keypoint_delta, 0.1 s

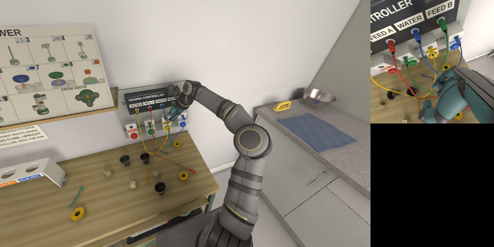R -96 433 540, -75 56 -36, 23 73 65, 16, tips 14 19 90, 14 59 91, 5 36 62. Base. Head -20 40. Camera 744, 0 64 77, 100 0 0

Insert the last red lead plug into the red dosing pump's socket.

R496502508545516456530512463t500500500i500500500m500500500
